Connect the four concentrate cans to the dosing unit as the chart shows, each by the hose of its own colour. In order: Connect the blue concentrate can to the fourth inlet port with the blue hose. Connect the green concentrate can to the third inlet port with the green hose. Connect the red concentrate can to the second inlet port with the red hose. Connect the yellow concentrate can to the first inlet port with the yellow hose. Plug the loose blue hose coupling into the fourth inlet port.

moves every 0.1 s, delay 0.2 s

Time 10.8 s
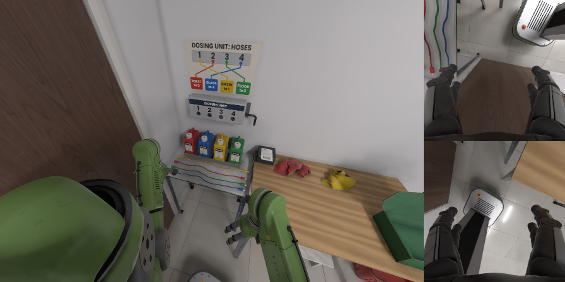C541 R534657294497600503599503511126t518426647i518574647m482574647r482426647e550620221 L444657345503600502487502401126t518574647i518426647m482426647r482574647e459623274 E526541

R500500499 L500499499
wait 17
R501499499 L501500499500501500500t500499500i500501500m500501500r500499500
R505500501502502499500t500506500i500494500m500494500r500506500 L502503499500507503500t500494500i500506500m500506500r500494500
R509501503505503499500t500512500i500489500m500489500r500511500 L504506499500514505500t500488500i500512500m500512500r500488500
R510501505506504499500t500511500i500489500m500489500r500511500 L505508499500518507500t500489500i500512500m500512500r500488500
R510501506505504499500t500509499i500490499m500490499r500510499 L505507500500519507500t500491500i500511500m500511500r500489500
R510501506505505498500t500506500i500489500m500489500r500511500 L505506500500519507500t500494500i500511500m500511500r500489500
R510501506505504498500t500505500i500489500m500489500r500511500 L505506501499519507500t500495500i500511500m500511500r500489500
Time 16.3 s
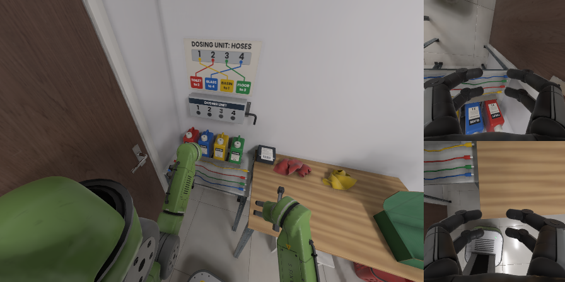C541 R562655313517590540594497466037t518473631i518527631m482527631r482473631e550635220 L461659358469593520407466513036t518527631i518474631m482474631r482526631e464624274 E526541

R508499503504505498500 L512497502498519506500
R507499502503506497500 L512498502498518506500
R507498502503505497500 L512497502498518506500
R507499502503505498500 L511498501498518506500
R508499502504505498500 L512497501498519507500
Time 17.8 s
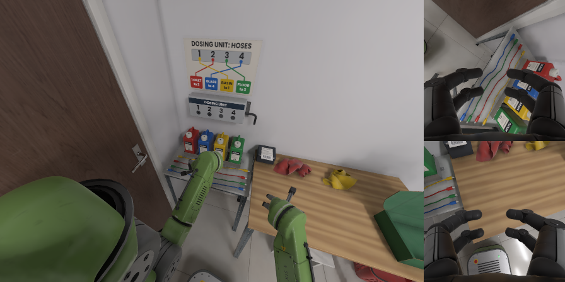C541 R575654318539579548581495442037t518473631i518527631m482527631r482473631e550638218 L479655362467585542476449583036t518527631i518474631m482474631r482526631e465624270 E526541

R508500498502505497500 L513498498498518508500
R508499498502504498500 L512498497499518508500
R507499498503504498500 L512498496499518508500
R507500497503504497500 L512497496499518508500
R507500497502504497500 L511498496499518508500
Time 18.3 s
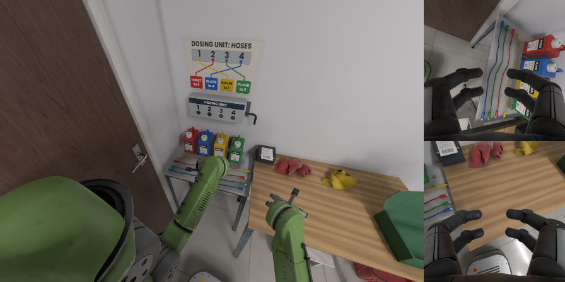C541 R579654317546575547576493435037t518473631i518527631m482527631r482473631e550639218 L486654361470581550511451587036t518527631i518474631m482474631r482526631e464623268 E526541

R507499496502504497500 L510498496499517509500
R507499496502504498500 L509499496500517509500
R507500496502503498500 L509499495500517509500
R507500495503503498500 L509500494500517509500
R506499494503504498500 L509499494500517510500
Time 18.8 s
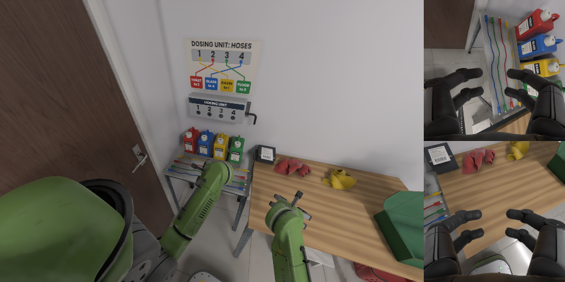C541 R583654316553571546571493430037t518473631i518527631m482527631r482473631e550640216 L492654360474578557545457578036t518527631i518474631m482474631r482526631e462623265 E526541

R506499494503504498500 L508500494501517510500
R506499494502503498500 L507499494501517510500
R506499493502503499500 L506500493501517510500
R506499493503503499500 L506499493501517510500
R506499492503503499500 L506500492502517510500
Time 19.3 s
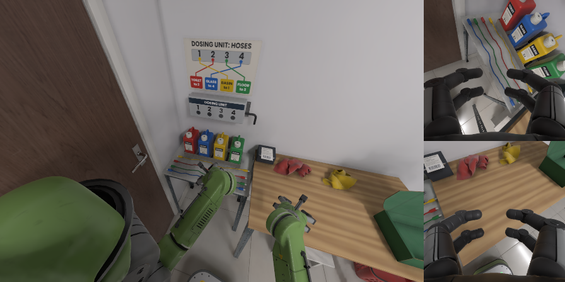C541 R586653314558567546567494426037t518473631i518527631m482527631r482473631e550640214 L496653357479573565573468560036t518527631i518474631m482474631r482526631e459623261 E526541

R506499492502503499500 L506499492502517510500
R506498491502503499500 L505499492502517510500
R505499491503503499500 L505499492503517510500
R505499491503503499500 L505499491503516511500
R505498491503503499500 L504498491503516511500
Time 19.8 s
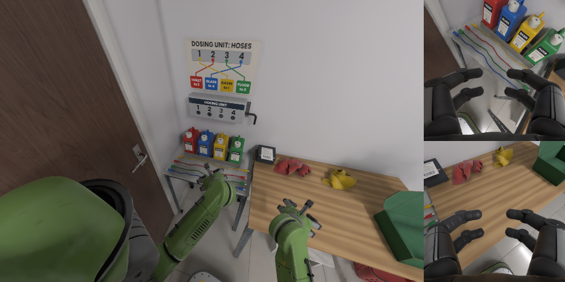C541 R590653310561565546562497422037t518473631i518527631m482527631r482473631e550641210 L500653354487568572592482534036t518527631i518474631m482474631r482526631e454623256 E526541

R506498490 L504498491503516510500
R505498490502502500500 L503499491503514509500
L502499494503509505500
hold
L500500500500500500500
